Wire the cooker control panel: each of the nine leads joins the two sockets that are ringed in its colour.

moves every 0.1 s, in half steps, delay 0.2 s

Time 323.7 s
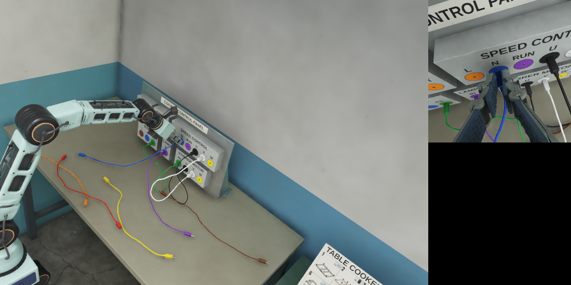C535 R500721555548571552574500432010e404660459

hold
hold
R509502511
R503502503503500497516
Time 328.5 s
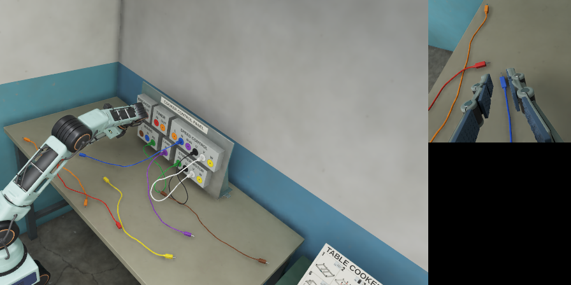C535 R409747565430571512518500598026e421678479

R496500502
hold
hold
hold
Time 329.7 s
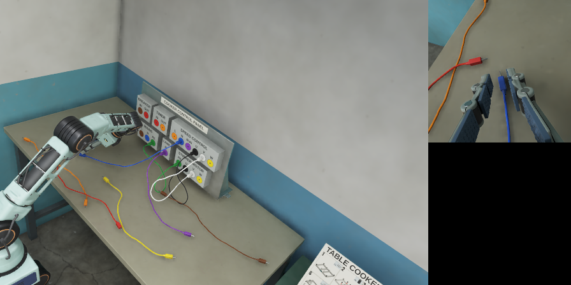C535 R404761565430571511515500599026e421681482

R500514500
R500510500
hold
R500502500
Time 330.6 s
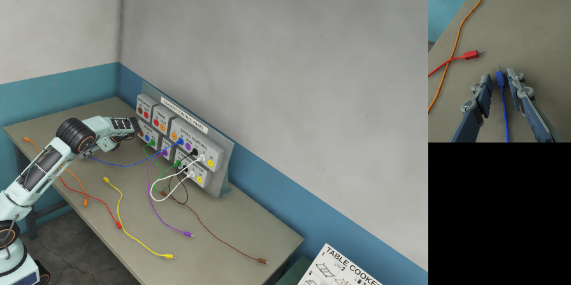C535 R404766565430571510515500599026e422683483

hold
hold
hold
R500498500
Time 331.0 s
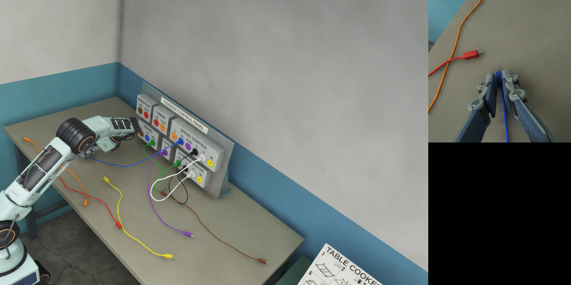C535 R404766565430571510515500599010e422683483

R500486500
R501472501500502500500
R507456501501508499500
R516448501500518500500
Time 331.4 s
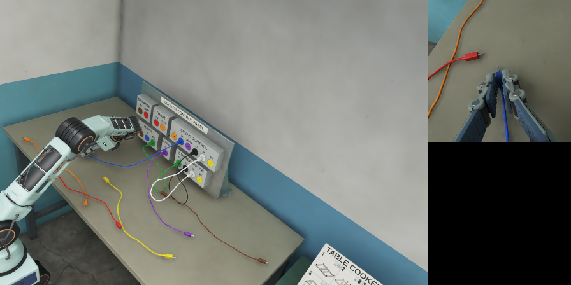C535 R404764565430571511515500599010e422683483

R520456502500528500500
R521470504501534501500
R526480502500538500500
R528484502500540500500
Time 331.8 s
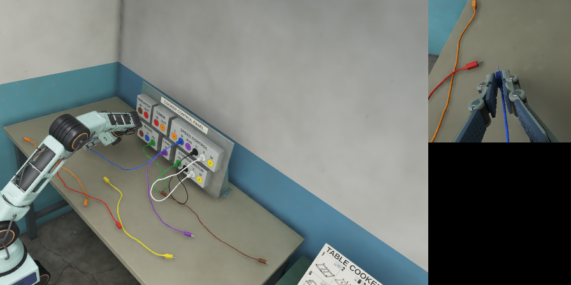C535 R407755566433571522531500595010e420676477

R528486505499538499500
R528488505497536497500
R527490506496536496500
R526490505496538493500
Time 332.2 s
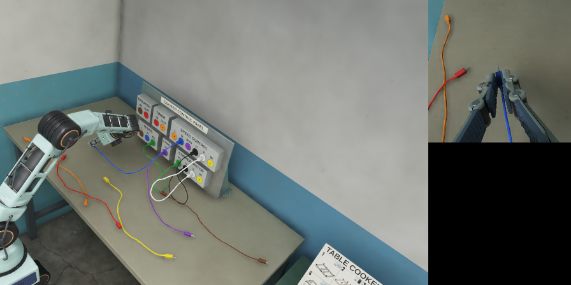C535 R413752567442571540557500582010e415669468

R526492505493536490500
R526494508490536490500
R527496509488536492500
R526496508488536492500
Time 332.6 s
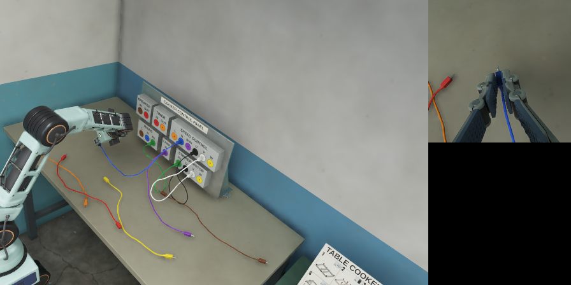C535 R419750568459576551577500563010e408663463

R527496506487536493500
R527496509487534493500
R527496509487534496500
R527496509487536496500
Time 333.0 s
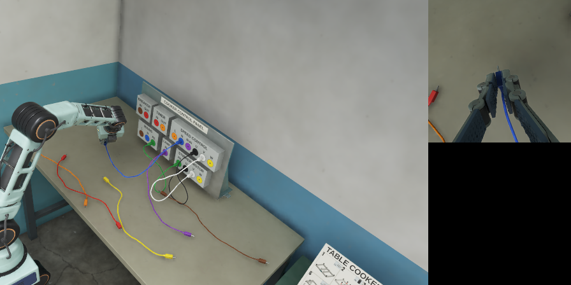C535 R425749570477582552592500540010e402660462

R529498511487536496500
R530498512489538497500
R531498511490538499500
R530498509493538499500
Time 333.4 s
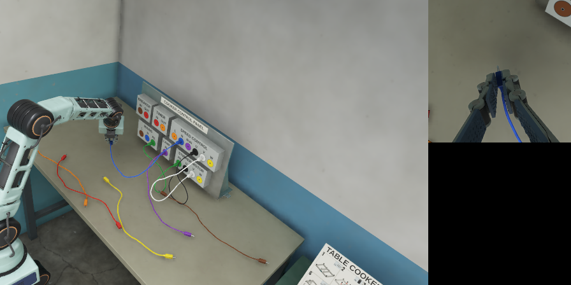C535 R431748572493588548599500514010e397660464

R530500509494538500500
R531498511497538500500
R530498509504538498500
R526500508513536495500
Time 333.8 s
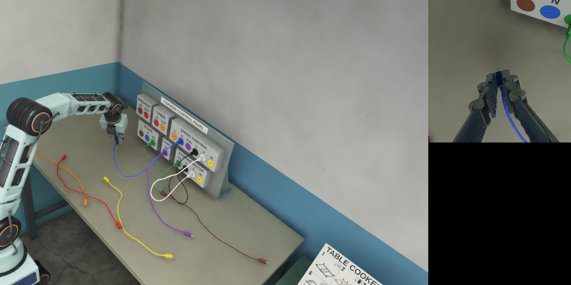C535 R438748574506590543599500486010e395662469

R524500506517534494500
R523498508518532492500
R521500507518532490500
R520502508518532490500
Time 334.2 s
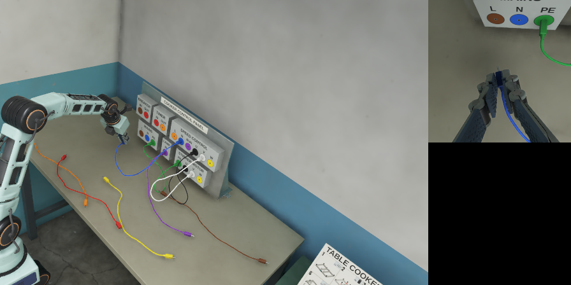C535 R443748576521585548592500460010e391661469

R520502511517532488500
R523504514517530488500e446510531
R532504522514522488500e459518541
R540506530510514490500
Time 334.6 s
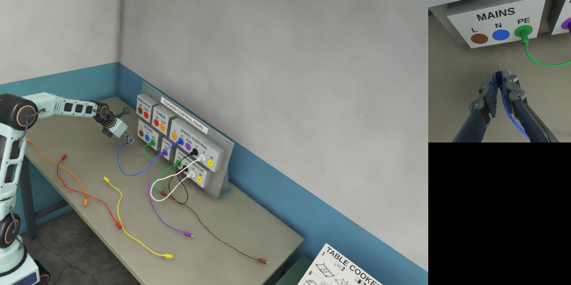C535 R448748578539576551579500439010e384661471

R537508527506506494500
R526506522
R517504514
R507504510
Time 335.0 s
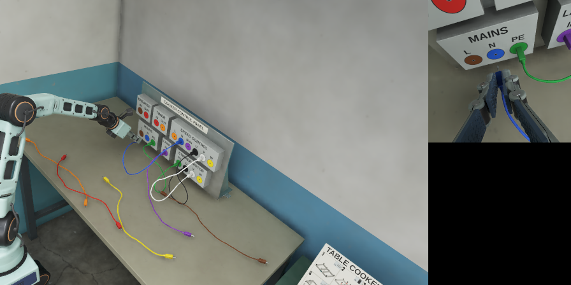C535 R456750584548571552574500432010e379665479

R504502504
R503500503
hold
hold
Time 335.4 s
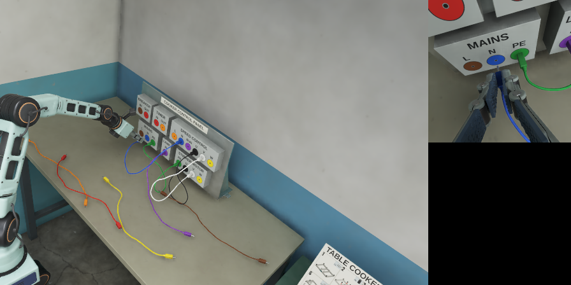C535 R458750586548571552574500433010e381666481

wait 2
R503500503
R506502508
R510502512
R512500511
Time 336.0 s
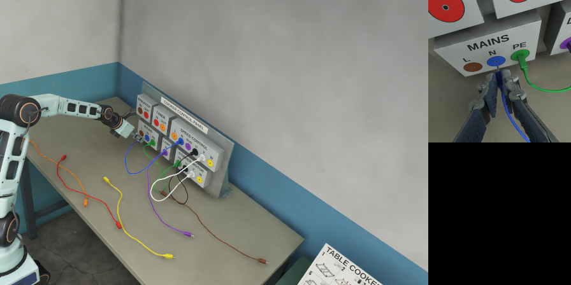C535 R458750587548571552574500433010e382667482

R510500510
R507500510
R507500507
hold
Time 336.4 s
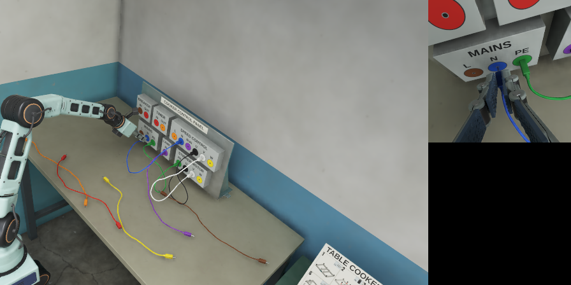C535 R460750589547571552574500433010e383668483

hold
hold
R509500508501500499500
R513500515
R517502519503500497500
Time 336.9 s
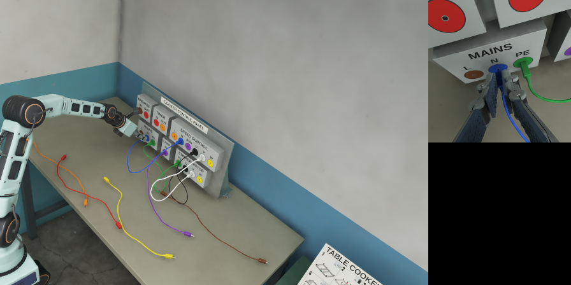C535 R461750589547571552574500433010e384669484

R519502521504500496500
R517502519
hold
hold
